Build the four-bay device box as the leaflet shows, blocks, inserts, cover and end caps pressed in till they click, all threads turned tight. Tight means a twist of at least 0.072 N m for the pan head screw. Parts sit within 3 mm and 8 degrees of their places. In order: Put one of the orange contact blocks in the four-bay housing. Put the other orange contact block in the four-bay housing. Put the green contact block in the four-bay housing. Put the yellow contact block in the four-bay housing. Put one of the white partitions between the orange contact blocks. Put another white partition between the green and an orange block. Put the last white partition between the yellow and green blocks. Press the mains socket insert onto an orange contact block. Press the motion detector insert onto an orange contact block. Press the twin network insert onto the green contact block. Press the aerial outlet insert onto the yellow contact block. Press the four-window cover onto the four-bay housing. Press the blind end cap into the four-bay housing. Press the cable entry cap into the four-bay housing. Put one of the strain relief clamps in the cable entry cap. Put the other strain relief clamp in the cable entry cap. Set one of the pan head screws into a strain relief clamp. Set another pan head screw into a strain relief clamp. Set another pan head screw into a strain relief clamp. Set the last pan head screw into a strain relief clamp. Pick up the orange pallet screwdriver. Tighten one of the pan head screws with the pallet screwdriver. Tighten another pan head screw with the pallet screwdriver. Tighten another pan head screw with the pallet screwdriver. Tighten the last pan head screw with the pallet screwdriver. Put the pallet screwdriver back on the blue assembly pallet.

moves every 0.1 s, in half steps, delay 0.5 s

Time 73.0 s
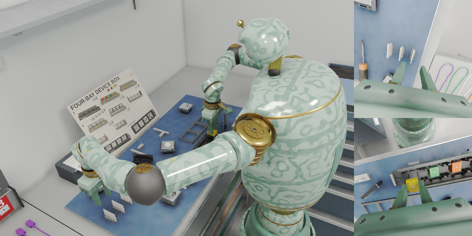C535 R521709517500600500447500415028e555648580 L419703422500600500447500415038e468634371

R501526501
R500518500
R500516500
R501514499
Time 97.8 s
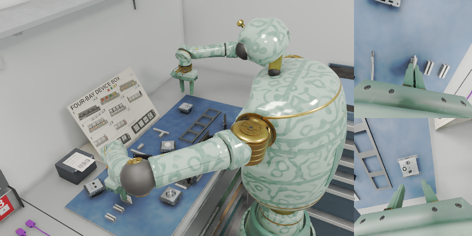C535 R496704597500600500415500553043e567646587 L432725442500600500446500416002e461640383

L517448511
L535454527
L562466549
L580478564
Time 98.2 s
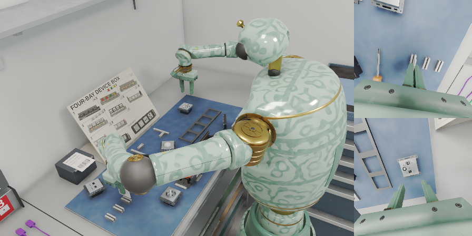C535 R496703597500600500415500553043e567646587 L432717442500600500446500416002e462636382

L590490571
L591496573
L593500571e485478568
L594500573e488474579
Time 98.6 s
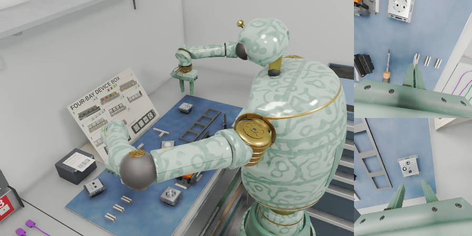C535 R496703597500600500415500553043e567646587 L435706444500600500446500416002e463631381

L594500573
L593500574
L591502573
L593500574
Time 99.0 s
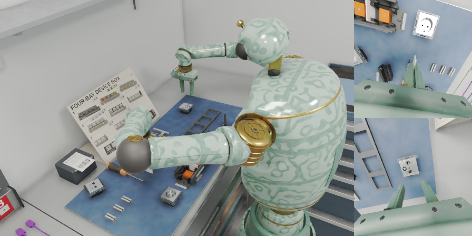C535 R496704597500600500415500553043e567646587 L453704458499600500446499416002e461627390

L594498573
L594500573
L594504573
L594508573
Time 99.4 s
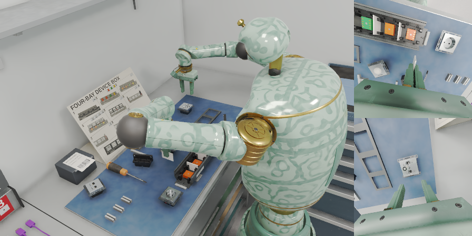C535 R496704597500600500415500553043e567646587 L475704475500600500446499416002e459622408

L593512571
L587516569
L566514553
L542510534
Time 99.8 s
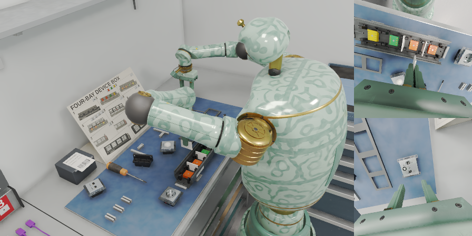C535 R496704597500600500415500553043e567646587 L494704490500600500446499416002e462619430

L520506517
hold
hold
L501498499
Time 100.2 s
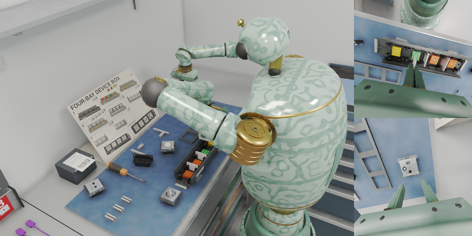C535 R496704597500600500415500553043e567646587 L512707505500600500446499416002e471619452

L501502499
L500524500
L497544500
L497542500
L497526500
